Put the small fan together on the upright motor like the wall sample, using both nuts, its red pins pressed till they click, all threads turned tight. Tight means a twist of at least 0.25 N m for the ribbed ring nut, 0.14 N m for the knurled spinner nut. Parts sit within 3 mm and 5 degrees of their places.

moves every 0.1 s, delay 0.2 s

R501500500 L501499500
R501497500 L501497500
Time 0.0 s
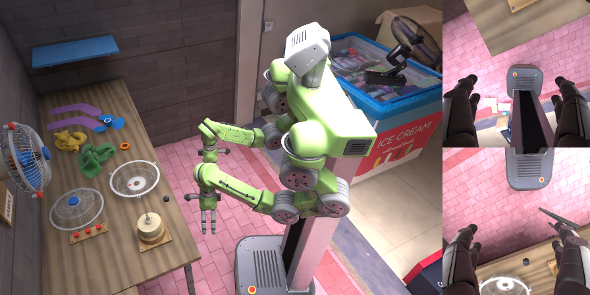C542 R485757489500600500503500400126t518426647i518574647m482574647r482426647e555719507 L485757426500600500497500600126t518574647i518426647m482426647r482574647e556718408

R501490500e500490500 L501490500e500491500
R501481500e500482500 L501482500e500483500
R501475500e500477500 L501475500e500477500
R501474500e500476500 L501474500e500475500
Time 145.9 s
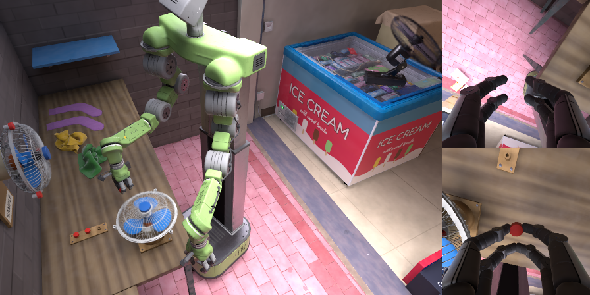C542 R392761469499600498424501565014t518486644i518516645m482504641r482495642e426705541 L479768381500600501422500562030t518523647i518477647m482477646r482523647e494711456

R553485501501470499500
R550486495501472499500
R539489493501479499500
R527493494501486499500
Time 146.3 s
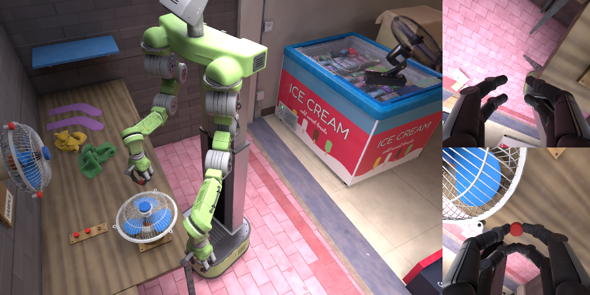C542 R416753471500600499402500521014t518486644i518516645m482504641r482495642e429702547 L479767381500600500422500562030t518523647i518477647m482477646r482523647e494711456

R514497497500492499500
hold
hold
hold
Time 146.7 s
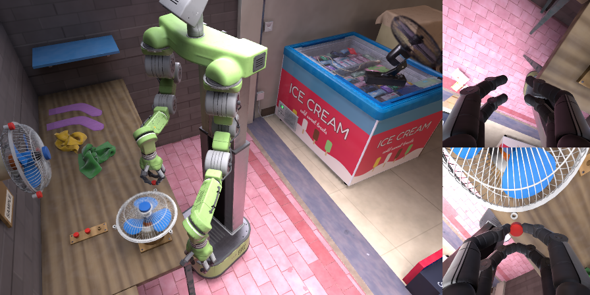C542 R423752469500600500400500507014t518486644i518516645m482504641r482495642e430702546 L479768381500600501422500562030t518523647i518477647m482477646r482523647e494711456

hold
hold
hold
hold
R501504494e499508491 Le500499500
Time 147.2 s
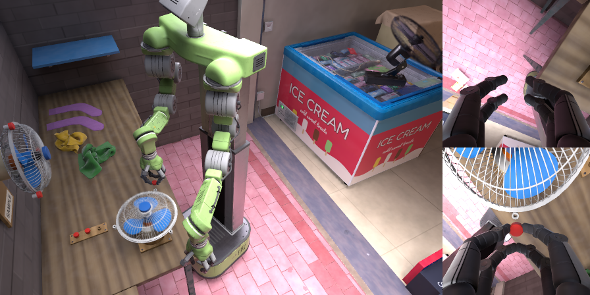C542 R423752469501600499400501507014t518486644i518516645m482504641r482495642e430702546 L479768381500600500422500562030t518523647i518477647m482477646r482523647e494711456

R502509489501500501500
R501512491t500541470i500445448
R500512497
R500511501
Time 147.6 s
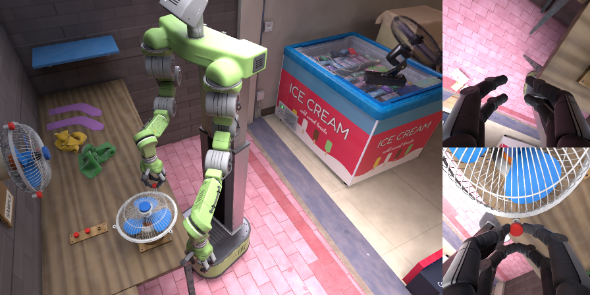C542 R424755466500600501400500507014t518486644i518516645m482504641r482495642e429705541 L479768381500600500422500562030t518523647i518477647m482477646r482523647e494711456

R501511503
R501512503
R501513503
R500510502
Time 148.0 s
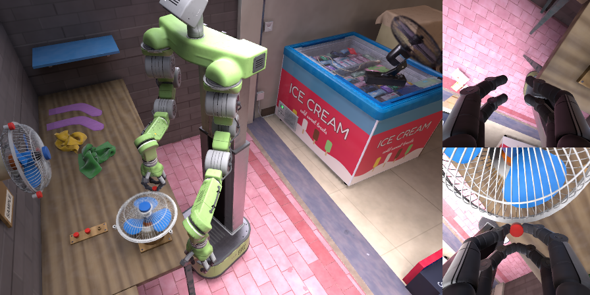C542 R424759466500600500400500508014t518486644i518516645m482504641r482495642e429707542 L479767381500600500422500562030t518523647i518477647m482477646r482523647e494710456

Rt501541469i500445450
hold
R500509502
R500508502
R500503502
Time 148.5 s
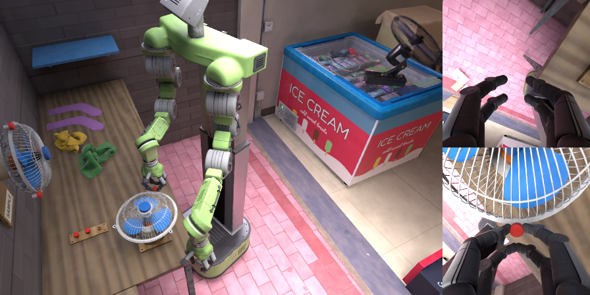C542 R424759466499600499400500507014t519487643i518516644m482504641r482495642e429707542 L479767381500600500422500562030t518523647i518477647m482477646r482523647e494711456

R500499502t500532480i500452467m500462469r500538469
R500498502t500512495i500480493m500485492r500516492
R500499502t500499500i500499500m500500501r500500501
Ri500501500m500501500r500499500
Rt500499499i500501499r500499499
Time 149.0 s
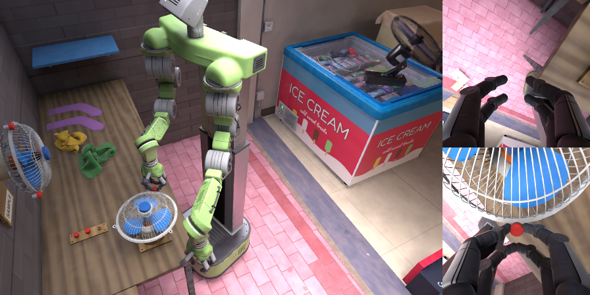C542 R424758466500600500400500507017t519485644i518517645m482505643r482494643e429707542 L479768381500600501422500562030t518523647i518477647m482477646r482523647e494711456

Rt500499499i500501499m500501499r500499499
Rt500495500i500505500m500507500r500493500
Rt500491501i500508501m500514502r500487502
Rt500492502m500515503r500486503
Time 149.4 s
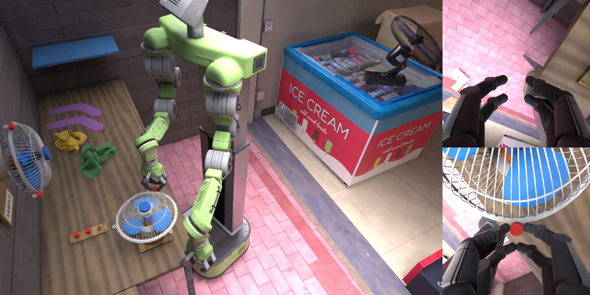C542 R424759466500600500400500507021t519483644i518519645m482507643r482492643e429707542 L479768381500600500422500562030t518523647i518477647m482477646r482523647e494711456

Rt500496502i500503501m500512503r500489503
Ri500500501m500507502r500493502
hold
hold
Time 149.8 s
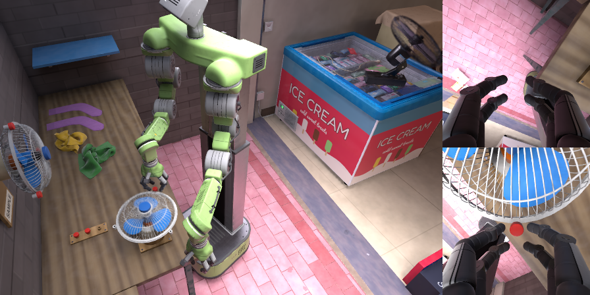C542 R424759466500600500400500507036t519474646i518526646m482523646r482477646e429707542 L479767381500600500422500562030t518523647i518477647m482477646r482523647e494711456

R497488502m500501500 L490491502
R492479503 L478481503500499500500
R474482507500501500500 L466470503
R458491510 L458464504500499500500
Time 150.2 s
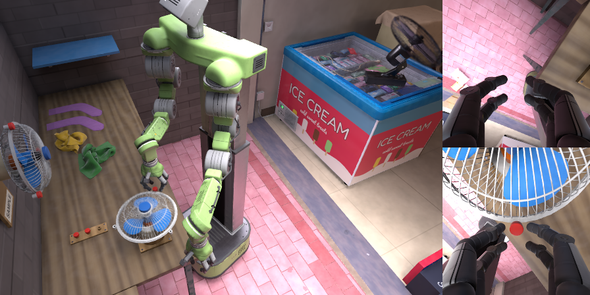C542 R423755466500600500400500507035t519475646i518525646m482525646r482475646e429704542 L476765381500600500422500562030t518523647i518477647m482477646r482523647e493709456

R458498508500501500500 L454461504500498500500
R469502505 L456464504e484477489
R484502502 L465470504
R495500501 L478479503500499501500
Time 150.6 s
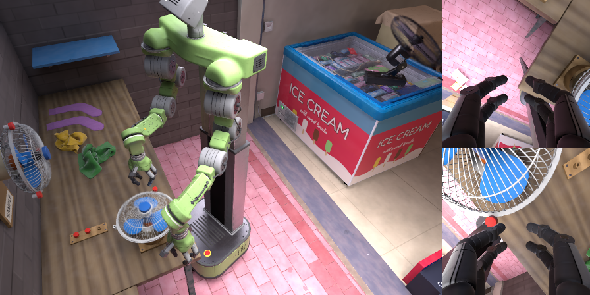C542 R408752469501600500400500509035t519475646i518525646m482525646r482475646e428702541 L459751382500600500420500560030t518523647i518477647m482477646r482523647e487702451

L490490503
hold
L500499501
hold
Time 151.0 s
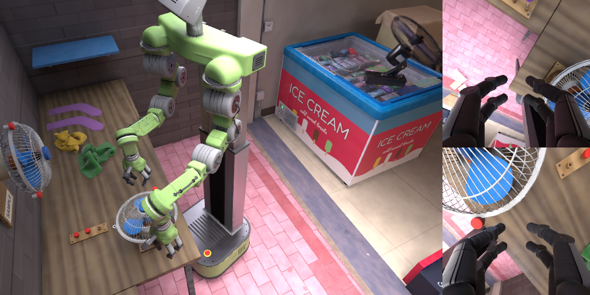C542 R405753469500600500400500509035t519475646i518525646m482525646r482475646e427702541 L450743383500600500420500559030t518523647i518477647m482477646r482523647e484698450

R500500501
hold
R501500501 L501499501
R501500500
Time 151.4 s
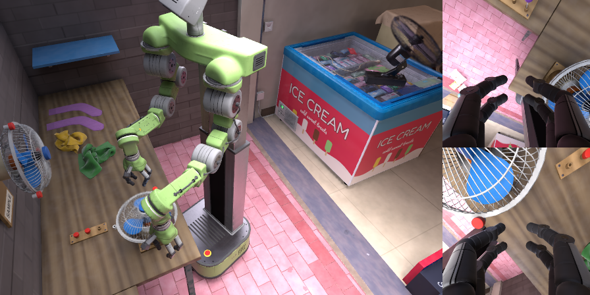C542 R405753469500600500400500509035t519475646i518525646m482525646r482475646e427702541 L450744383500600500420499559030t518523647i518477647m482477646r482523647e484698450

L501498502
R500500501
hold
hold
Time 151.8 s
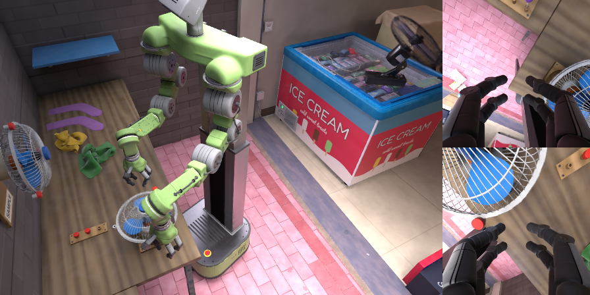C542 R405753468500600500400500509035t519475646i518525646m482525646r482475646e427702541 L450743383500600500420499559030t518523647i518477647m482477646r482523647e484698450

B501497496
B504488483
B507475465
B509462449
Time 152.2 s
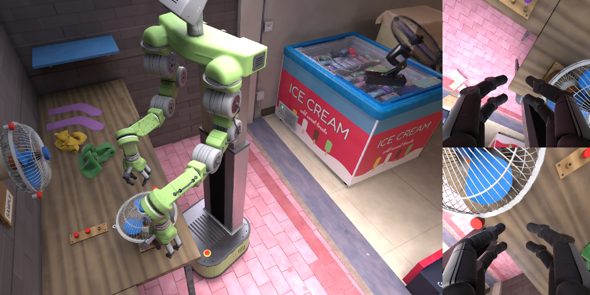C542 R403753470499600501401499511035t519475646i518525646m482525646r482475646e426702543 L447743384499600501421499561030t518523647i518477647m482477646r482523647e481698451

B511454439
L495498506 B511451434
B511453435
B510459443
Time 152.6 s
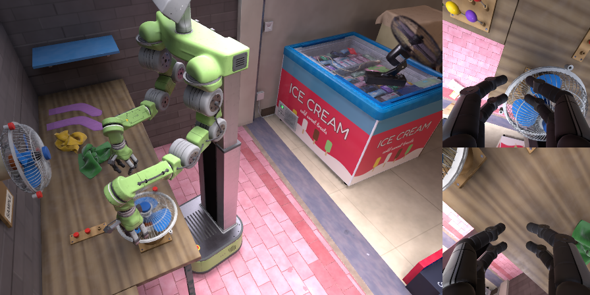C542 R374753499501600500404500529035t519475646i518525646m482525646r482475646e414702562 L401743406500600500434500575030t518523647i518477647m482477646r482523647e453698462

B508469457
B504482476
hold
hold
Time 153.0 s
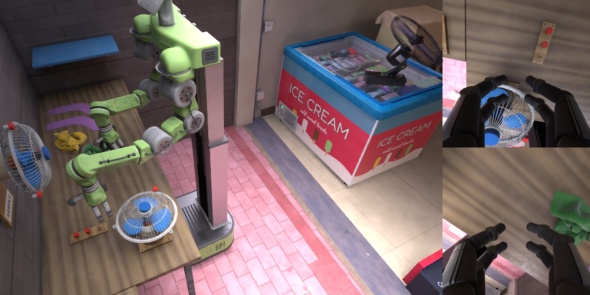C542 R362753517500600500408500540035t519475646i518525646m482525646r482475646e407702578 L378743422500600500442500582030t518523647i518477647m482477646r482523647e433698474

hold
hold
hold
hold
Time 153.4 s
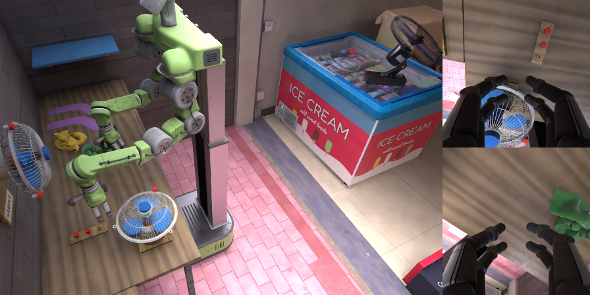C542 R364753514500600501408500539035t519475646i518525646m482525646r482475646e407702578 L381744419499600501442499581030t518523647i518477647m482477646r482523647e433698473

hold
hold
hold
hold
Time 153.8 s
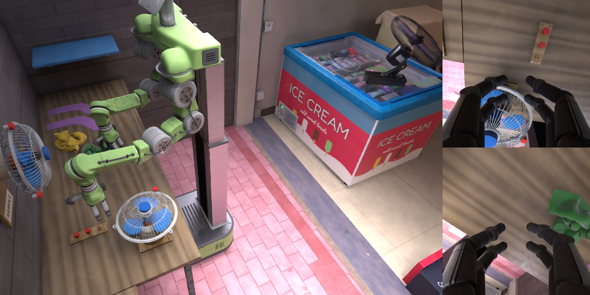C542 R363753516500600500408500539035t519475646i518525646m482525646r482475646e407702578 L379743421500600500442500582030t518523647i518477647m482477646r482523647e433698473

L497513503
L491527508
L484540512
L478548514
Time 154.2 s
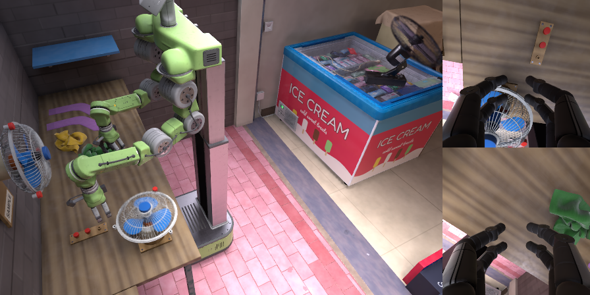C542 R364753515500600500408500539035t519475646i518525646m482525646r482475646e407702578 L378749421500600501442499581030t518523647i518477647m482477646r482523647e432701474

L472551515
L467549514499499501500
L463545513499498501500
L462540513
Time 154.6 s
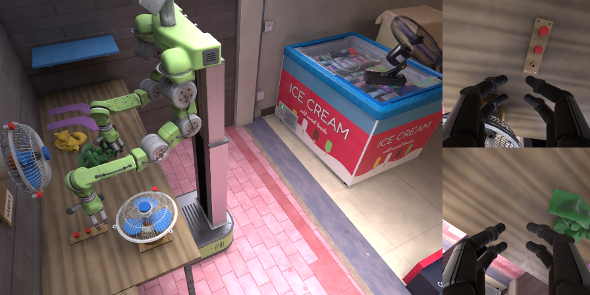C542 R363753516500600500408500539035t519475646i518525646m482525646r482475646e407702578 L366770427501600501442500581030t518523647i518477647m482477646r482523647e427710474

L468531510499499501500
L477521507499499501500
L488510504
hold
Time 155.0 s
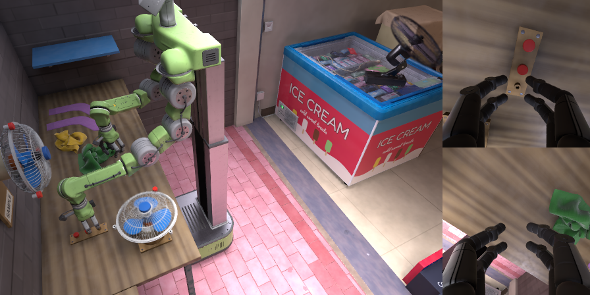C542 R363753515500600500408500539035t519475646i518525646m482525646r482475646e407702578 L353784430501600500440501580030t518523647i518477647m482477646r482523647e417711472

L501499501
L502499501500500501500
hold
hold
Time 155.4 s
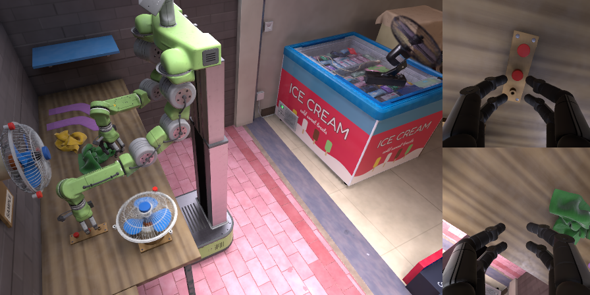C542 R364753516500600500408500539035t519475646i518525646m482525646r482475646e407702578 L352785431500600500440500580030t518523647i518477647m482477646r482523647e417712472

L498506501
L497513501
L499515501
L500512501
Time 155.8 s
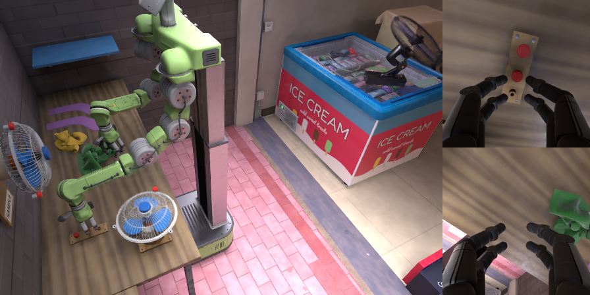C542 R363753516500600500408500539035t519475646i518525646m482525646r482475646e407702578 L351788431500600500440500580030t518523647i518477647m482477646r482523647e416712471

L501507501
hold
L501499501
L501499501500499500500t500497500i500503500m500502500r500497500
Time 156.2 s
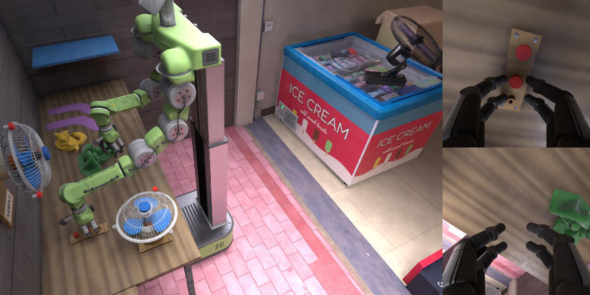C542 R363753516500600500408500539035t519475646i518525646m482525646r482475646e407702578 L351791431500600500440500580030t518523647i518477647m482477646r482523647e415712471

L501499501t500492500i500509500m500507500r500491500
Lt500496500i500503499m500502500r500497499
Lt500487495i500519492m500519493r500480492
Lt500471484i500540475m500540476r500460475
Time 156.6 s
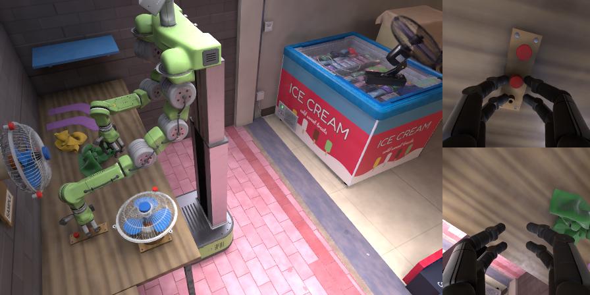C542 R363753516500600500408500539035t519475646i518525646m482525646r482475646e407702578 L351791431500600500439500579020t518518647i518482646m482481646r482517646e415713471

Lt500458470i500554454m500552455r500449455
Lt500457467i500555449m500544458r500457458
Lt500457467i500555450r500458460
Lt500458468m500543460
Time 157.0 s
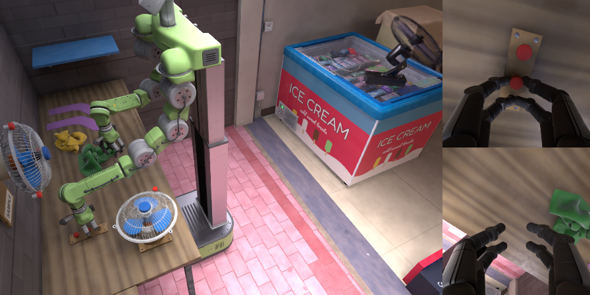C542 R363753516500600500408500539035t519475646i518525646m482525646r482475646e407702578 L351791431500600500439500579014t518515645i518485645m482495640r482503640e415713471

Lt500459469
hold
L501497501
L501488501500499500500
L502479500500495500500
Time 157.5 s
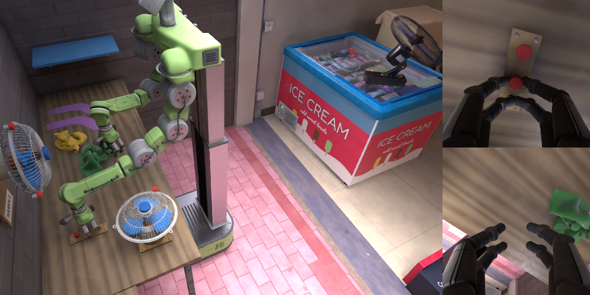C542 R363753516500600500408500539035t519475646i518525646m482525646r482475646e407702578 L351791431500600500439500579014t518514644i518484645m482495640r482503640e415713471

L507477498500480500500
L512480496500465500500
L518482493500456500500
L521482490500453500500
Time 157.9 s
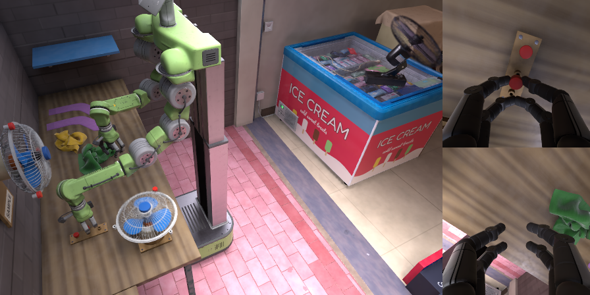C542 R363753516500600500408500539035t519475646i518525646m482525646r482475646e407702578 L353783430500600500425500566014t519514644i518484645m482495640r482503640e418712472

L522482489500451499500
L521482488500451499500
L519481487500452499500
L518480488500452500500
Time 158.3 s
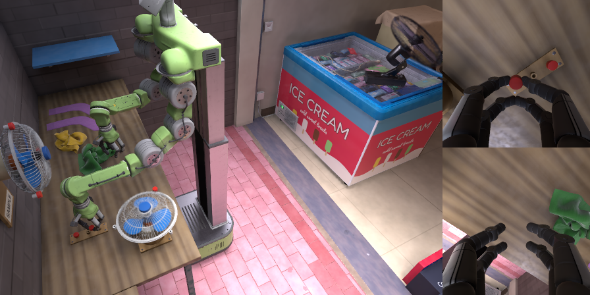C542 R363753516500600500408500539035t519475646i518525646m482525646r482475646e407702578 L362775425500600500400499494014t519514644i518484645m482495640r482503640e424714472

L516479488500452500500
L515478487500452499500
L514477487501452499500
L514477487500452500500
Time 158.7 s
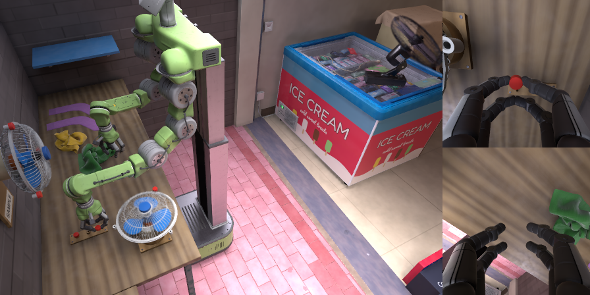C542 R363753516500600500408500539035t519475646i518525646m482525646r482475646e407702578 L368768420499600500422499437014t518514644i518484645m482495640r482503640e427714471

L515477487500452500500
L516478488500453499500
L518480489500453499500
L520483490500456499500
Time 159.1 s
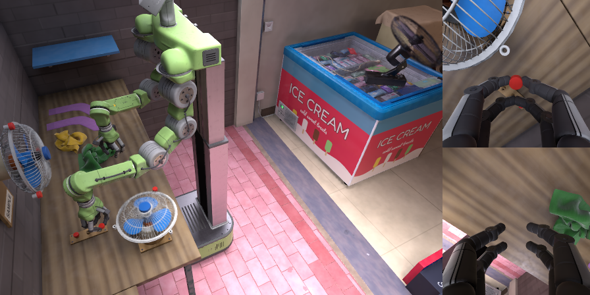C542 R363753515500600500408500539035t519475646i518525646m482525646r482475646e407702578 L375757414500600500490500401014t518514644i518484645m482495640r482503640e428712468

L518488493500465500500
L514493495500476500500
L508497498501488500500
hold
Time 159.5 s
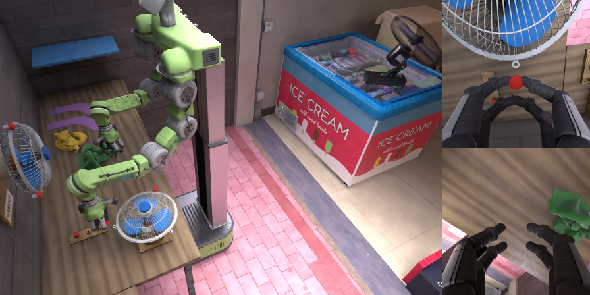C542 R363753515500600500408500539035t519475646i518525646m482525646r482475646e407702578 L383752410500600500541500409014t518514644i518484645m482495640r482503640e431712467

L500499502500500499500
hold
hold
hold
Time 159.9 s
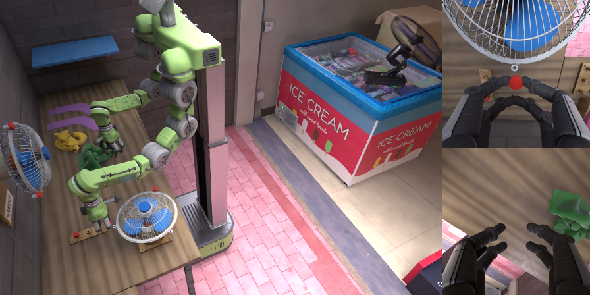C542 R363753515500600500408500539035t519475646i518525646m482525646r482475646e407702578 L383752410500600500544500410014t518514644i518484645m482495640r482503640e430712467

hold
hold
hold
L501499502
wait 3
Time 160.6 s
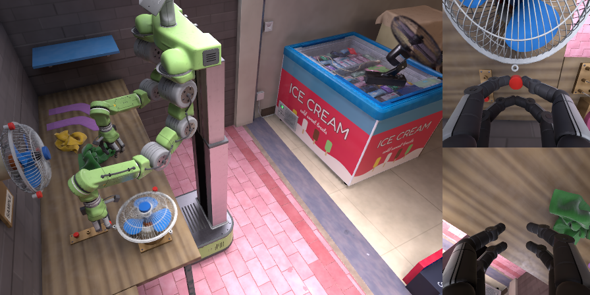C542 R363753515500600500408500539035t519475646i518525646m482525646r482475646e407702578 L383752410500600500544500410014t518514644i518484645m482495640r482503640e431712467

L507504505
L512509508500500501500
L510512507
L504512504
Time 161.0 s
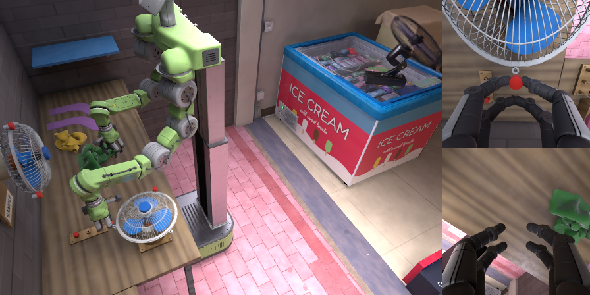C542 R363753515500600500408500539035t519475646i518525646m482525646r482475646e407702578 L386754412500600500544500410014t519514644i518484645m482495640r482503640e433714469

L501511501
L500510501
L500512501
L500513501
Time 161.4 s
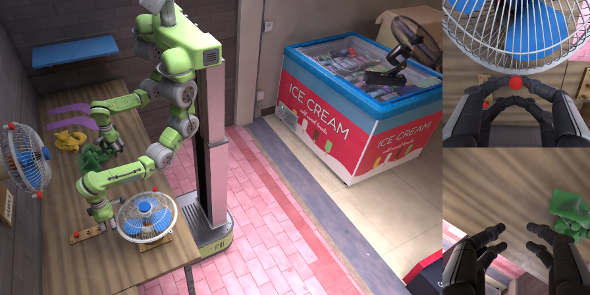C542 R364753516500600500408500539035t519475646i518525646m482525646r482475646e407702578 L386758412500600500544500410014t519514644i518484644m482495640r482503640e434716470

L501513501500500500500
hold
hold
hold
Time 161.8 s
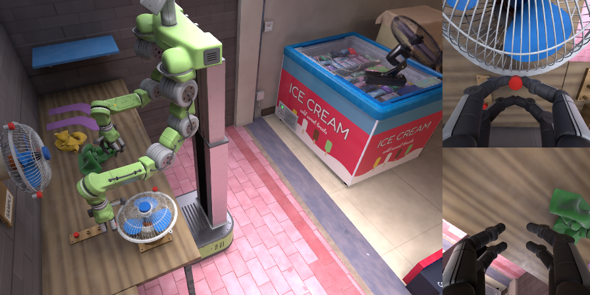C542 R364753516500600500408500539035t519475646i518525646m482525646r482475646e407702578 L386759412500600499544500410014t519514643i518484644m482495640r482503640e434717470

L500503501
L500499501t500467480i500548466m500536472r500465473
L500498501t500488495i500520493m500515493r500486493
Lt500501500i500500501m500501500r500499500
Li500499500m500499500r500500499
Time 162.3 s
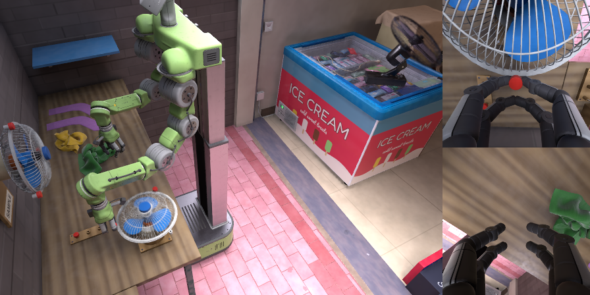C542 R363753516500600500408500539035t519475646i518525646m482525646r482475646e407702578 L386759412500600500544500410014t519514644i518484645m482494641r482503640e434717470

Lt500501499i500499499m500499499r500501499
Lt500501499i500499499m500499499r500501499
Lt500505500i500495500m500493501r500507501
Lt500508502i500493501m500488503r500513504
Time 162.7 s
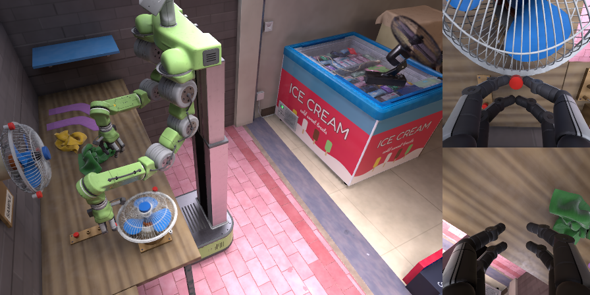C542 R363753516500600500408500539035t519475646i518525646m482525646r482475646e407702578 L386759412500600500544500410020t519517644i518481645m482492641r482506641e434717470

Lt500508502m500487504r500515505
Lt500503502i500497501m500490503r500512504
Lm500494502r500508502
Lm500496501
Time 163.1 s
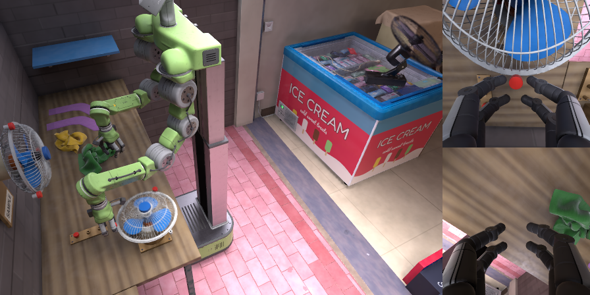C542 R363753515500600500408500539035t519475646i518525646m482525646r482475646e407702578 L386759412500600500544500410034t519525646i518475646m482478645r482522646e434717470

Lt500501500r500503501
Lt500501500
hold
L501497501t500498500i500502500m500502500r500498500
L500489501500498500500t500493498i500511497m500510498r500488497
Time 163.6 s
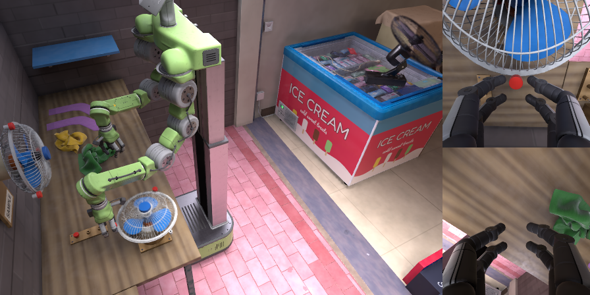C542 R363753515500600500408500539035t519475646i518525646m482525646r482475646e407702578 L386759412500600500544500410035t519526646i518475646m482475646r482525647e434717470

L497483500500495500500t500499500i500502500m500501500r500498500
L483495494500482500500t500493498i500511497m500510497r500489497
L468514488500468500500t500502501i500496501m500496501r500504501
L462531487500460500500i500496501
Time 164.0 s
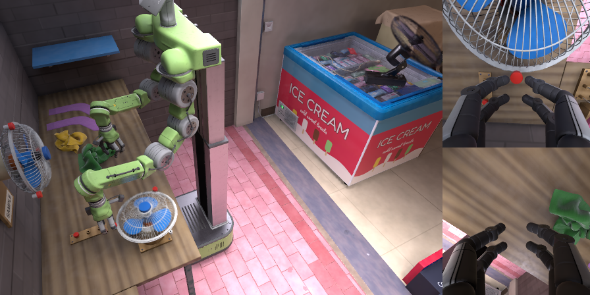C542 R364753516500600500408500539035t519475646i518525646m482525646r482475646e407702578 L384755411500600500554500416024t519521646i518481645m482481645r482519645e431715468

L464539490500456500500i500494502
L468542501499453500500
L471540511499452501500
L468534521499452501500
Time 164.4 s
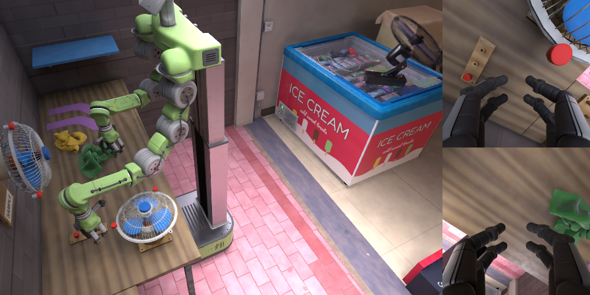C542 R363753515500600500408500539035t519475646i518525646m482525646r482475646e407702578 L368770407501600500593499463029t519523646i518477646m482477646r482522646e421717462

L461526525499453501500
L454518524499456501500
L453512520499460501500
L460507515499469501500
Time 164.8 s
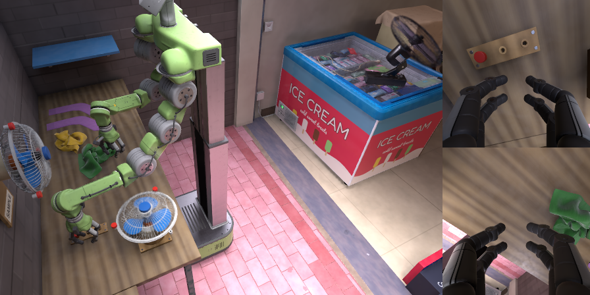C542 R364753516500600500408500539035t519475646i518525646m482525646r482475646e407702578 L352782415501600500596499528030t519523646i518477647m482477646r482522646e412715463

L472504511499479501500
L486501507500489501500
hold
hold
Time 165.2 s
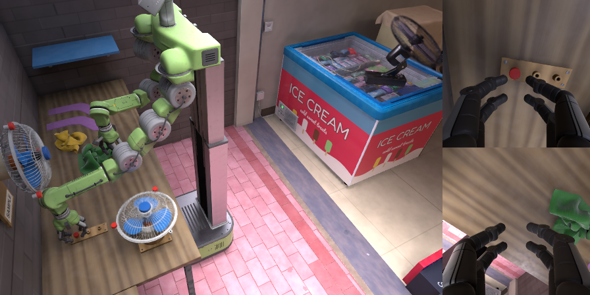C542 R363753515500600500408500539035t519475646i518525646m482525646r482475646e407702578 L339784420501600500581499558030t519523646i518477647m482477646r482522646e403707462

hold
L501507500499500501500
L501514499499500502500
L501516500
